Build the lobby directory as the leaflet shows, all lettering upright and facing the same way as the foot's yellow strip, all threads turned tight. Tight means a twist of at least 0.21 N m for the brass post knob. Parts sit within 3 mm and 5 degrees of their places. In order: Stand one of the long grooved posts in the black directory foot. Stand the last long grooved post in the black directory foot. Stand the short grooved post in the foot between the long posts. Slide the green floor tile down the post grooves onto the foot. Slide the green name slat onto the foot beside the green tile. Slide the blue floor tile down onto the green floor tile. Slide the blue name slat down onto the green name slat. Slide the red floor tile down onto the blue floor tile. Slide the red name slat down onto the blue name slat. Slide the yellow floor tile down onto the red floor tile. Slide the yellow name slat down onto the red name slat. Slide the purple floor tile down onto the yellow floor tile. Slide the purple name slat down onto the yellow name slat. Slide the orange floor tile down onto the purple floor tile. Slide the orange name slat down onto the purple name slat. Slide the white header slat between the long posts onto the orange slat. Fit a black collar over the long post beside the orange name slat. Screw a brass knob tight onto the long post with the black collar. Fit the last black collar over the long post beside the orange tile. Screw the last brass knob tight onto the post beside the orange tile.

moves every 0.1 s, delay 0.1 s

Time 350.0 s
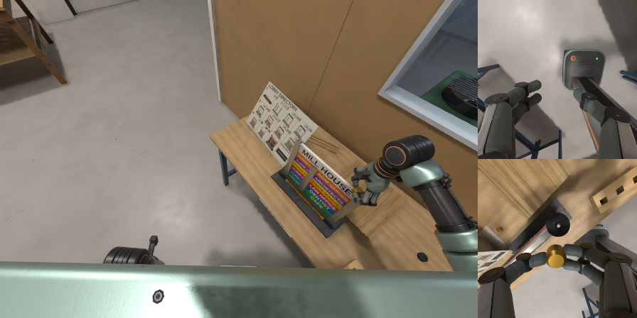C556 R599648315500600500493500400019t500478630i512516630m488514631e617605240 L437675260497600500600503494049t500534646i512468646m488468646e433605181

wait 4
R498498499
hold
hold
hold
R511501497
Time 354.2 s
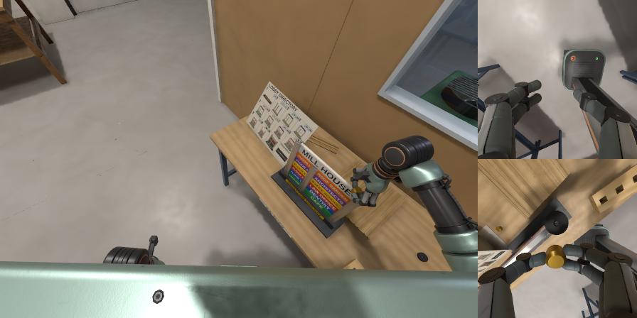C556 R598648315500600500493500400019t500478630i512515630m488513630e617605239 L437675260497600500600503494049t500534646i512468646m488468646e433605181

R524502496496500503500
R517502497498500503500
R508501498
R501500499500500500500
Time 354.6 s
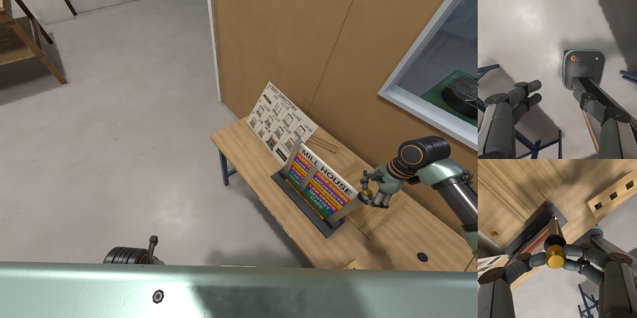C556 R607650313495600495493495400019t500478630i512515630m488513630e624596238 L437675260497600500600503494049t500534646i512468646m488468646e433605181

R498501499
R498501499
R499502499
R500503499
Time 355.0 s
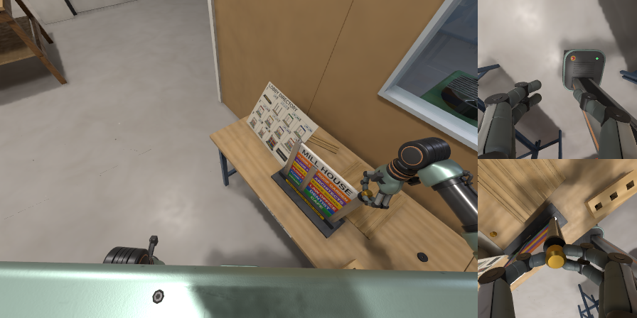C556 R608651313495600495493495400019t500478630i512515630m488513630e624596238 L437675260497600500600503494049t500534646i512468646m488468646e433605181

R500503499
R499503500
hold
hold
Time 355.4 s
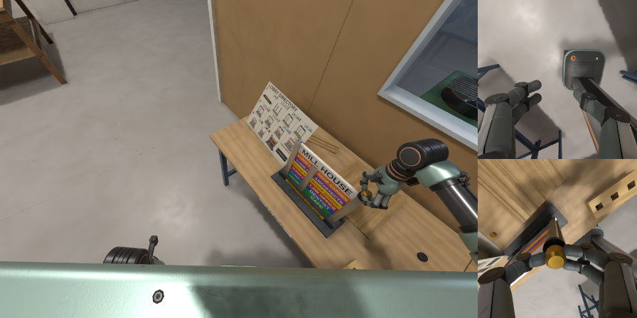C556 R608652314495600495493495400019t500478629i512515629m488513630e623597238 L437675260497600500600503494049t500534646i512468646m488468646e433605181

hold
Ri500493497
hold
hold
R499500499
